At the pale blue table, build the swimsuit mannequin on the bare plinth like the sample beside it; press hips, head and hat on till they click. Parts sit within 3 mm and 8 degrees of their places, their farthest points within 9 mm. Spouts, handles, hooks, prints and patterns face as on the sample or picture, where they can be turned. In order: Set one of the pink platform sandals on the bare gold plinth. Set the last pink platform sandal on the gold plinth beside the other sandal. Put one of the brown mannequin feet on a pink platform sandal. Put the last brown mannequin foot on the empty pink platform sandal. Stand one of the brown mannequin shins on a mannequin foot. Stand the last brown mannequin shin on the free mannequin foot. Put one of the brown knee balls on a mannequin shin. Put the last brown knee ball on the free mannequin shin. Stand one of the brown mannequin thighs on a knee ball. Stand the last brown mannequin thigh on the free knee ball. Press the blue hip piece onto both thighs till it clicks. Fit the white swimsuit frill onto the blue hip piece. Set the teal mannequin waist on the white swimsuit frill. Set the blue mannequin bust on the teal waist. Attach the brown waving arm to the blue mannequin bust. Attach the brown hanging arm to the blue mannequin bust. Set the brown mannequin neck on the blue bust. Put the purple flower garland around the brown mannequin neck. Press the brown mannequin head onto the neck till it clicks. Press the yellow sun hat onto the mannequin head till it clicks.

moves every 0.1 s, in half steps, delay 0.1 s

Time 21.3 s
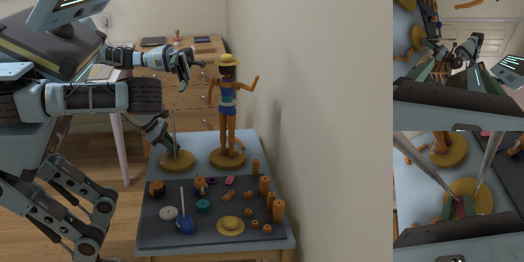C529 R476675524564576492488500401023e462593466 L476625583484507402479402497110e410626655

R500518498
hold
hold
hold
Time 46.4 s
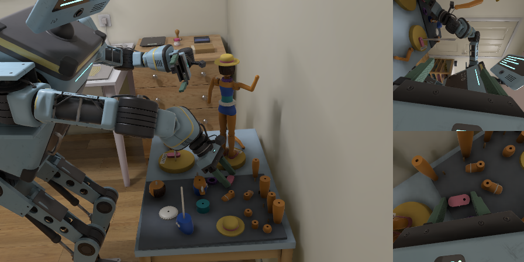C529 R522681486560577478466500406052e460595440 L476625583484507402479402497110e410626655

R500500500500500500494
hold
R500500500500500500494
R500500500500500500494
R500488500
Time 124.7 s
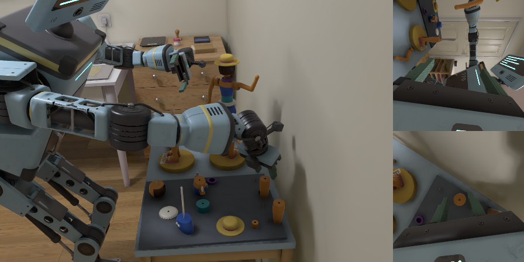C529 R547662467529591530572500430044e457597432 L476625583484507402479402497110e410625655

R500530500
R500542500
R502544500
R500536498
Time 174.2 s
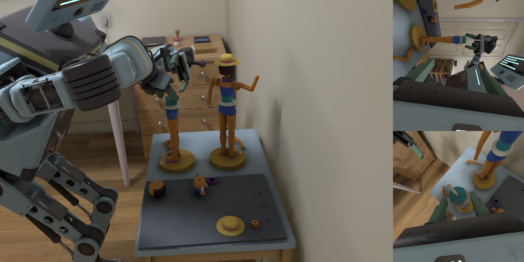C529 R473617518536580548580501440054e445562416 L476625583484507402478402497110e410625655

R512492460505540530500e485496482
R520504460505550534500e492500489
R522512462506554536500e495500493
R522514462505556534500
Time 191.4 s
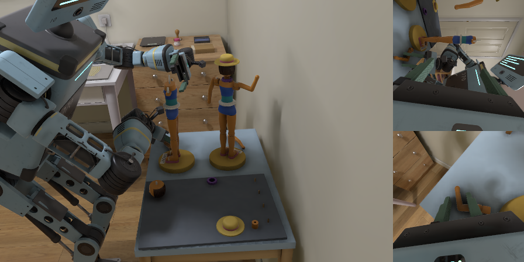C529 R465683559548572551574498433036e440645454 L476625583484507402479402497110e410625655

hold
R500500500500500500495
hold
R500500500500500500495
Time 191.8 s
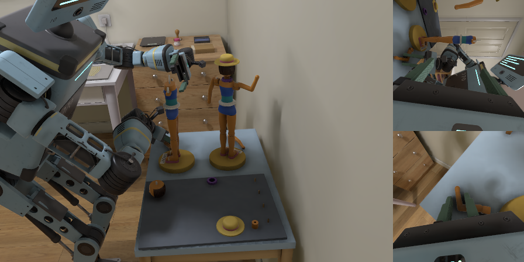C529 R465683559548572551574498433028e440645454 L476625583484507402479402497110e410625655

hold
R500500500500500500495
hold
R500500500500500500495
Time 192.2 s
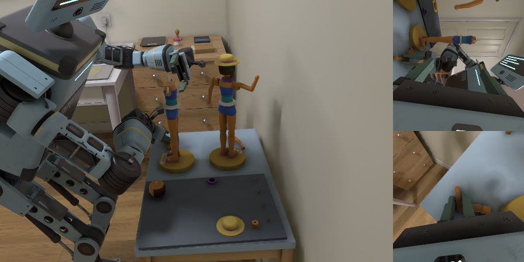C529 R465683559548571551575498433018e440645454 L476625583484507402479402497110e410625655

hold
R500500500500500500496
hold
R500500500500500500497
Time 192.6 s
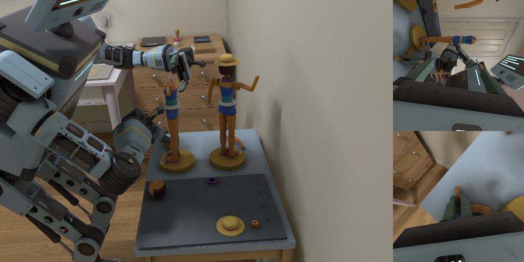C529 R465683559548571551575498433011e440645454 L476625583484507402479402497110e410625655

hold
R500488500500500500497
R500468500500500500497
R500442500500500500497e521478503
R500420500e529468505
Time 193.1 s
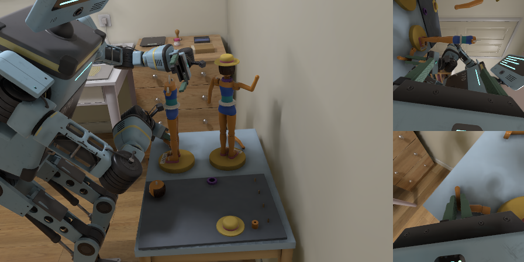C529 R465678558548572551574498433011e440644454 L476625583484507402479402497110e410625655

R500404500e532464507
R502396500501500496500e530460511
R504392499503502493500e530458513
R504390499502502489500e529456516
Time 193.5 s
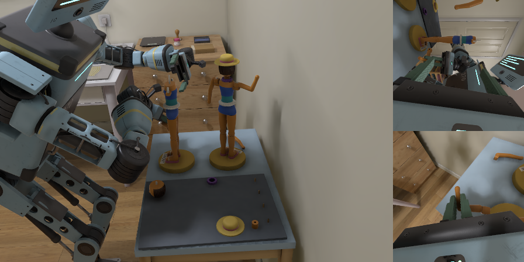C529 R465657558549570552574497433011e447637455 L476625583484507402478402497110e410625655

R506388497504502485500e527456516
R510388496507502481500e527454514
R512388496508504472500e526454510
R515384494510506462500e524452508
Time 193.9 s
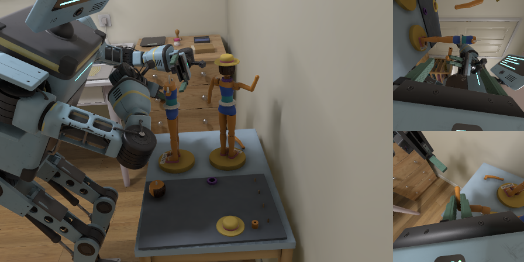C529 R467633558558561553572491432011e453627458 L476625582484507402479402497110e410625655

R518388489513508453500e518456501
R520398487515510443500e515462495
R522414484514512437500e511470492
R520430483514514437500e507480493
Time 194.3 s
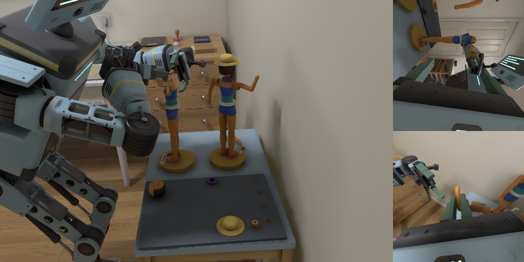C529 R471610555579530553561472425011e457617459 L476625583484507402479402497110e410625655

R519446481514516437500e505488491
R517460481514518437500e501494496
R515468479514520437500e500498502
R513474480514522437500e499502508
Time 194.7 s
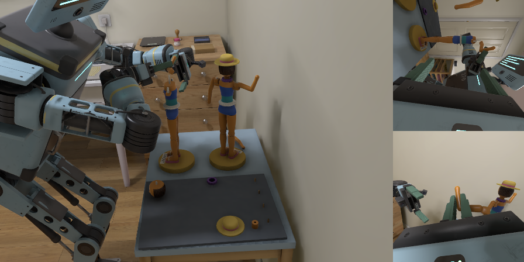C529 R475599551589484543534458416011e458614458 L476625583484507402478402497110e410625655

R511482478515524439500e498504514
R507488479515524441500e492522515
R503500481511520452500e486538512
R502512488507516468500e485540508
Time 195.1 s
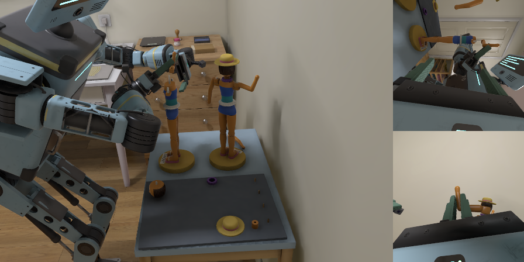C529 R477596547578443525500460409011e458616460 L476625583484507402479402497110e410625655

R501512492505510483500e487530506
R500508498503504491500
hold
hold
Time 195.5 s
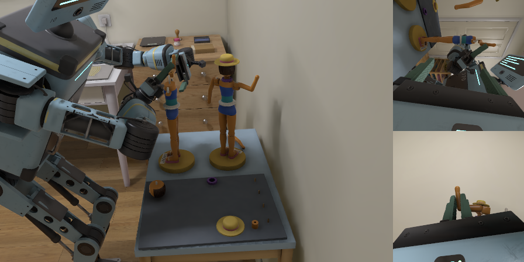C529 R477598545572433518489463408011e455622461 L476625583484507402478402497110e410625655

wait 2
R502504500498500500500
R502510500
R502512500498500500500
R500512500
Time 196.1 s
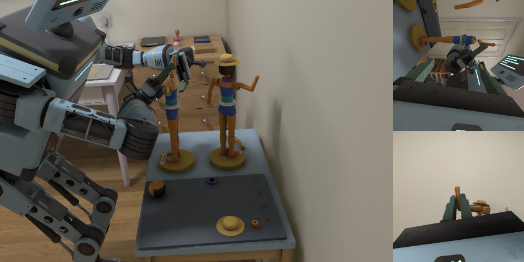C529 R477599545572433519489462408011e455623461 L476625583484507402479402497110e410625655

R500512500
R500512500
R500512500
R500514500502502500500
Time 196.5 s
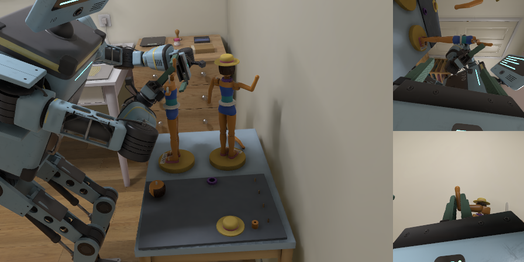C529 R477601545572434519490462408011e454624461 L476625583484507402479402497110e410625655

R500516498
R500516500502500500500
hold
hold
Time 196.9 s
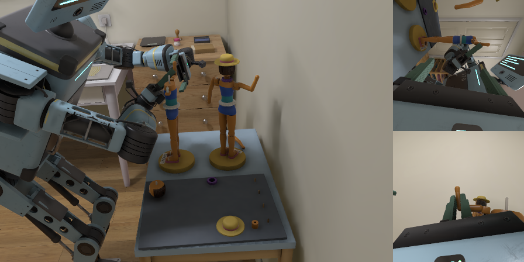C529 R477604545572433519489462408011e453626461 L476625583484507402479402497110e410625655

hold
R500508498
R500510498502500500500e493514497
R500510498
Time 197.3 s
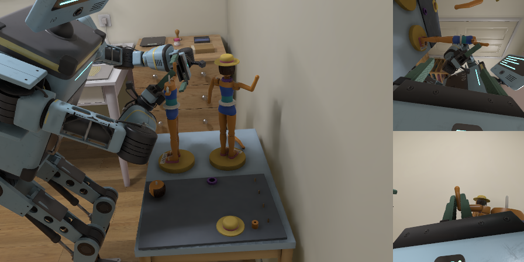C529 R477605545572433519489462408011e453626461 L476625583484507402479402497110e410625655

R500508498502500500500
hold
hold
R502508498502500502519 L506484497501500496460
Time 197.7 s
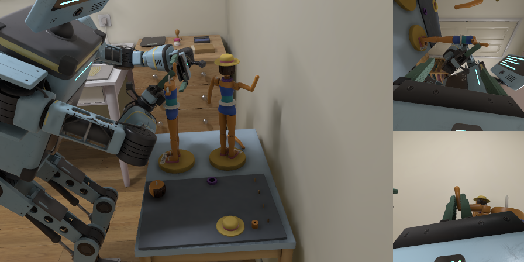C529 R477605545571432519489462408011e453627461 L475625583484507402479402497110e410625655

R499510496 L515472492505500491460
R485518494 L540492473515498477460
R472512492e483530495 L566524457526498461460
R478474491502500502500e488520488 L581538449533500450460
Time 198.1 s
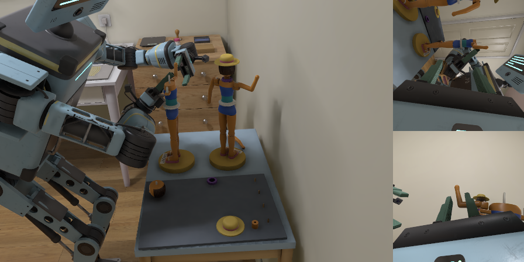C529 R475607545571433519489463408030e452628461 L482623579486516402467406489066e414625653

R494428491501500504500e506488487 L587542448536502448471
R508402485502498510500e520464485 L589544447538506449500
R518402473501498520500e521460476 L589546449539510451500
R531416453504496536500e516466463 L587548450539512453500
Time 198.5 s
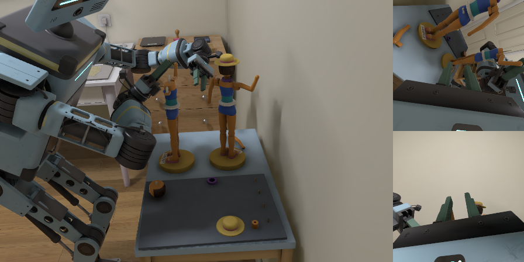C529 R474592542575437518492463407030e452627458 L500632568494546411434431469029e431625643

R540436435506494550500e509474454 L584550452539512455500
R546468422506496560500e500488447 L578556455540514459500
R547498414506498566500e493496444 L574560458538516461500
R549524411509500567500e489502445 L571566462535518468500
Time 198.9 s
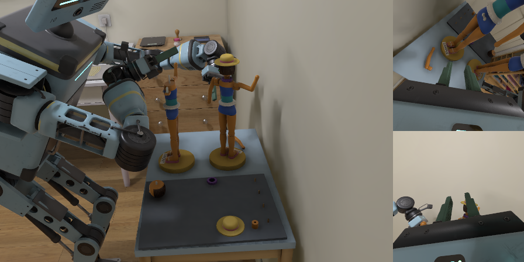C529 R483581527593469519508467406030e455622448 L518644558503570428414465463029e446622629

R548536409509502567500e488504447 L566572467532518473500
R550542407509504567500e488500447 L556578471529516477500
R548542405508508565500e489488445 L545582477525512480500
R548542405508510562500e488486451 L534584482518510485500
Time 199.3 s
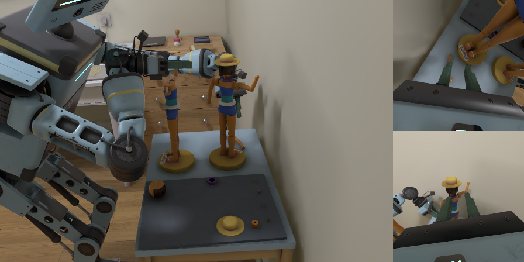C529 R494588507597517517520480404030e452622436 L531659551509583445405490470029e456620614

R548540407507510558500e487490457 L522584488513506492500
R550538407507510554500 L513572494508504497500
R550534407504510550500 L506550497504502497500
R550534409503510544500e488464449 L502528500
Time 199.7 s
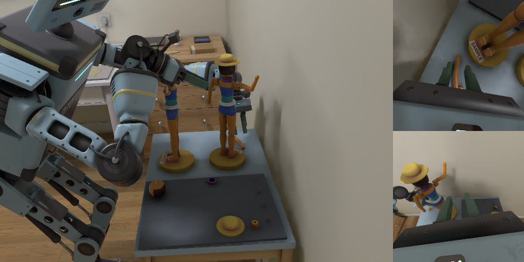C529 R505596486583555511518493402030e449620426 L536675549511587451403498475029e458622604

R552532409502512538500e487452441
R554532408501510532500e489464459
R553536415500508528500
R552544419500508524500
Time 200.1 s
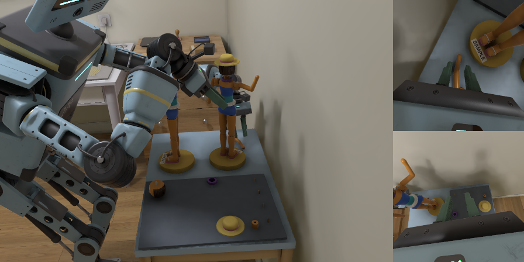C529 R517604466565575507512499401030e447613416 L536677549512587451403498474029e458623603

R547554424500508522500
R540566433499508520500
R535574440501506516500
R530582449500504512500
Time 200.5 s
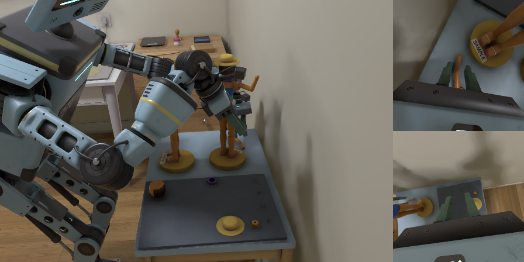C529 R526616451552585503506500400030e445612414 L536677549512587451403498474029e458623603

R523586454498504511500
R518588461497504509500
R515590467499504506500
R514590471501502506500
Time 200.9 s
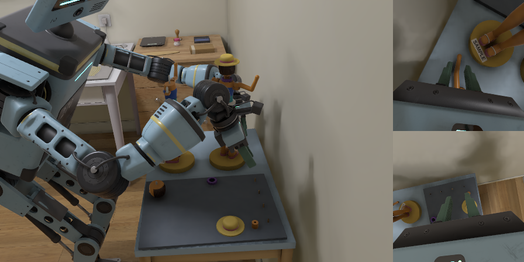C529 R531635441545589501503500400030e443617413 L536677549512587451403498474029e458623603

R510590476501502504500
R507590481498502502500
R505590483498502502500
R504588485
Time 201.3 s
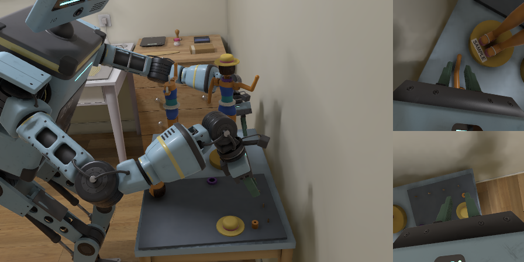C529 R533655436542591500502499400030e439624414 L536677549512587451403498474029e458623603

R502582488
R502568489500500500500
R501552494
R500528498
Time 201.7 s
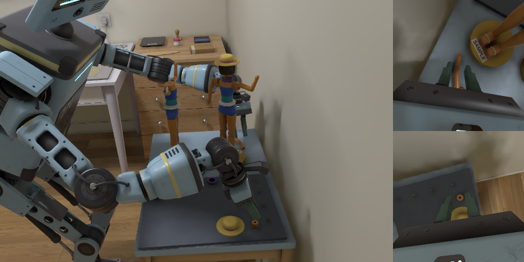C529 R534671433542591500502500400030e437630415 L536677549512587451403498474029e458623603

hold
hold
R500500500
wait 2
L498510502504500499500
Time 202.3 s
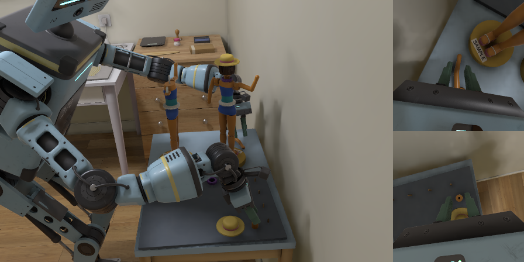C529 R534674433542591500502500400030e436631416 L536677549512587451403498474029e458623603

L497520505506498499500
L499528504
L501528504
L500524500
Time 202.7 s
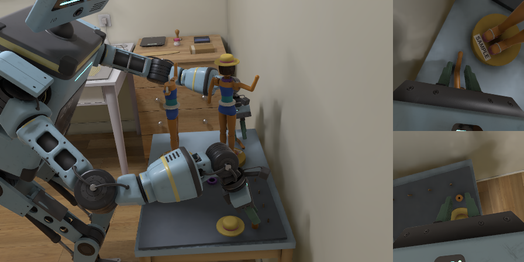C529 R534674433542591500502500400030e436631416 L535682550512588454404499473029e457624602

L500516498
hold
hold
hold
L500500502500500500495
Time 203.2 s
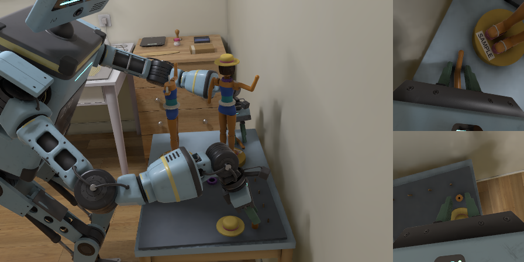C529 R534674433542591500502500400030e436631416 L535685549512588454404499473029e457626601

hold
L500500500500500500495
hold
L500500500500500500495
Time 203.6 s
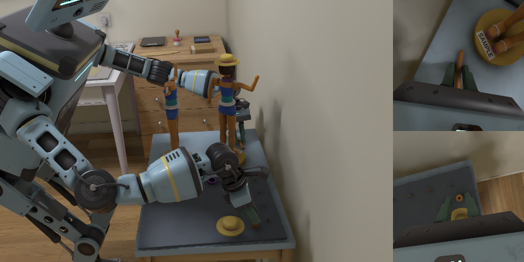C529 R534674433542591500502500400030e436631416 L535685550512588454404500473019e457626601

hold
L500500500500500500495
hold
hold
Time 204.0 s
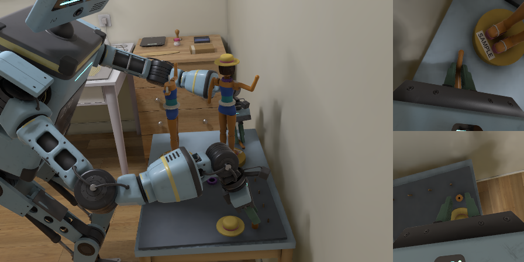C529 R534674433542591500502500400030e436631416 L535685550512588454404500473014e457626601

hold
L500490500500500500496
L500468500500500500504
L500442500
L500420500
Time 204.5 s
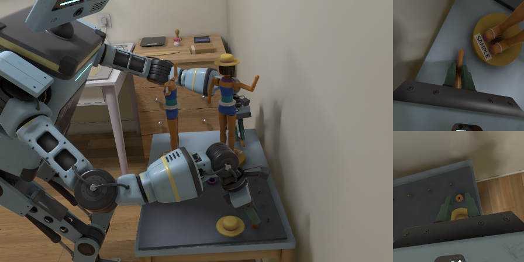C529 R534674433542591500502500400030e436631416 L535680550512588454404500473013e457625602

L500406500500502500500e512460524
L496398499
L494394499502504498500
L493392497501506494500
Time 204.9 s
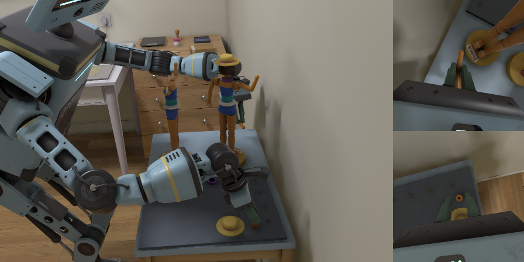C529 R534674433542591500502500400030e436631416 L535662549512588454403500474013e459617608

L491392497502508489500
L487394496502510488500
L483394497504514485500
L481396495505516483500e503454518
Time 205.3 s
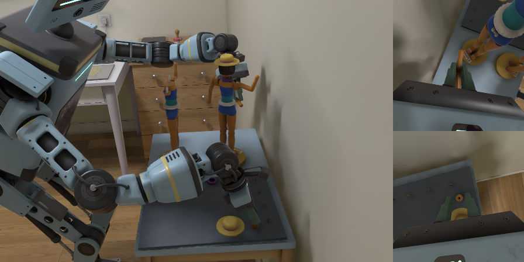C529 R534674433542591500502500400030e436631416 L533636549517588455402509481013e460609612

L474398492506520477500
L468398491509526470500
L462404490514530463500
L458410489518534459500
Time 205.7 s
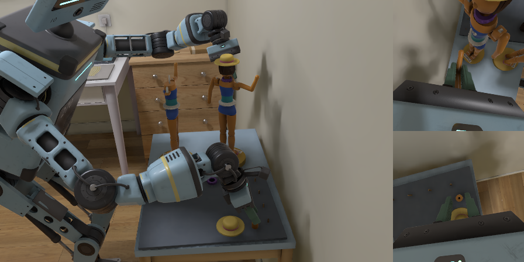C529 R534674433542591500502500400030e436631416 L527613547527586457404529499013e461600616

L453424487521538456500
L451440488525538453500
L449454486529538455500
L449464486531536455500
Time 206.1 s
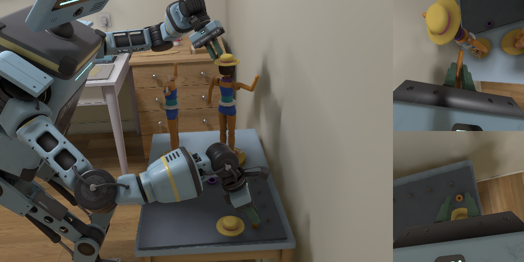C529 R534674433542591500502500400030e436631416 L517598544544581462423556531013e459594621

L451472486533536456500
L451478488536534458500e494472513
L451480484538532459500
L450480480540532459500
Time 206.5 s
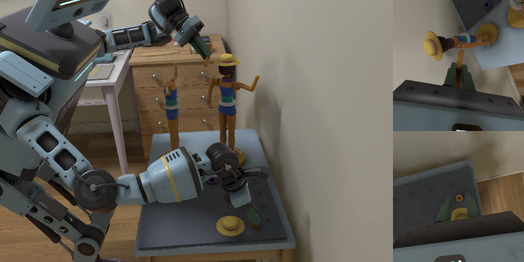C529 R534674433542591500502500400030e436631416 L508592541558575468452564560013e458589624

L451478473542530461500
L453476469546528460500
L455470457547526462500
R500500500 L458466442547522464500
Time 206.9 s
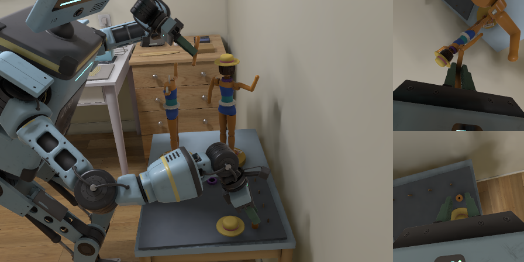C529 R534674433542591500502499400030e436631416 L496587535574562476490545589013e459581621

L468462424544518469500
L480462410533514479500e512432401
L490470402520508487500e501428405
L498482401511504492500e495440404
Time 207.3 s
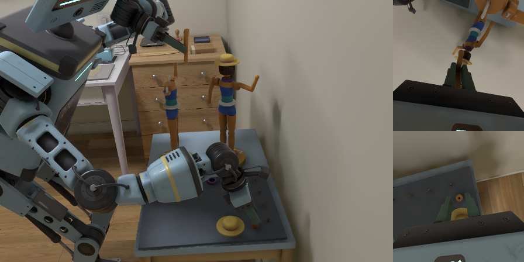C529 R534674433542591500502500400030e436631416 L490579517583553483509518598013e463567603

L492510414
L480546436502502500500
L470574464
L463584486e502508475
